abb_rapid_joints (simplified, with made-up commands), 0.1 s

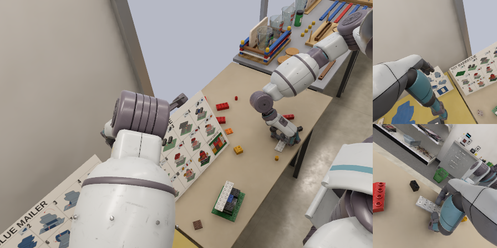R joints 78 58 -104 112 93 -85 -129, 370 -297 -1, -1 0 -100, -100 -5 1, 13, tips 24 34 133, 26 80 135, 9 54 87. L joints 105 80 -66 134 78 -85 53, 520 328 506, 0 0 -100, -100 0 0, 119, tips 22 14 152, 30 -130 154, 6 -130 154. Torso joints 535. Base. Camera 110 517 1052, 50 -46 -74, -76 -64 -12
T_ROB_R: MoveAbsJ [78.2,57.9,-103.9,111.7,93.0,-85.3,-129.0], v10, fine, tool0;
T_ROB_R: g_MoveTo 12.6;
T_ROB_R: Set_thumb [24.4,34.0,133.0];
T_ROB_R: Set_index [25.9,80.5,134.9];
T_ROB_R: Set_middle [8.7,53.5,86.9];
T_ROB_L: MoveAbsJ [105.2,80.4,-66.0,133.9,77.5,-85.5,52.6], v10, fine, tool0;
T_ROB_L: g_MoveTo 119.0;
T_ROB_L: Set_thumb [21.5,13.5,151.9];
T_ROB_L: Set_index [29.9,-129.7,153.6];
T_ROB_L: Set_middle [5.8,-130.2,154.5];
Set_torso [534.9];
Set_base [0.0,0.0,0.0];

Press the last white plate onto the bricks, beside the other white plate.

T_ROB_R: MoveAbsJ [78.1,57.9,-103.9,111.7,93.0,-85.2,-129.0], v10, fine, tool0;
T_ROB_R: g_MoveTo 9.0;
T_ROB_R: Set_thumb [24.4,36.0,132.3];
T_ROB_R: Set_index [26.1,77.1,134.0];
T_ROB_R: Set_middle [8.7,53.4,84.3];
Set_base [-0.1,0.0,0.0];
